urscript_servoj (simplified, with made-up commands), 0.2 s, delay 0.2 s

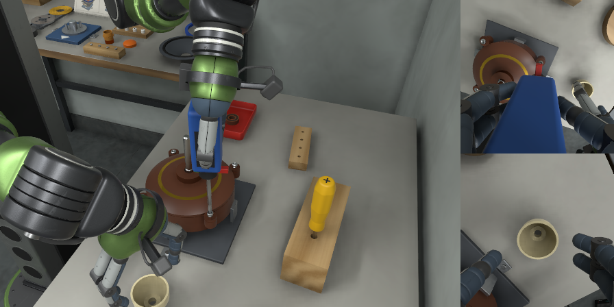R joints 24 -5 108 40 -95 103, 436 -300 87, 0 0 -100, -51 -86 0, 76, tips 0 -47 146, 12 46 147, -12 46 146. L joints -38 26 92 25 -90 151, 484 -162 229, -12 3 -99, 25 -97 -6, 35, tips 0 24 143, 12 -28 146, -12 -28 146. Torso joints 707. Base. Camera 652 -562 597, -24 71 -66, 95 32 0
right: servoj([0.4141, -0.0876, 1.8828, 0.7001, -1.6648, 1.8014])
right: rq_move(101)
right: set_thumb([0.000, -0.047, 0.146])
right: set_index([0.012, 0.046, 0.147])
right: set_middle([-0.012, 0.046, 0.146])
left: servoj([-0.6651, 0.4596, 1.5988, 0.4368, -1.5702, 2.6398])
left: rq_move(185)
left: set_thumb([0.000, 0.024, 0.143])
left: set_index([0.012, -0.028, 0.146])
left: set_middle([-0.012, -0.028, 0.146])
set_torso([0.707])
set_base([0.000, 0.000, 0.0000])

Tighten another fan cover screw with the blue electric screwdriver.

right: servoj([0.4130, -0.0813, 1.8742, 0.6996, -1.6642, 1.8022])
right: rq_move(100)
right: set_thumb([0.000, -0.048, 0.146])
left: servoj([-0.6641, 0.4545, 1.5714, 0.4378, -1.5444, 2.6276])
left: rq_move(215)
left: set_thumb([0.000, -0.015, 0.121])
left: set_index([0.012, 0.009, 0.131])
left: set_middle([-0.012, 0.008, 0.131])
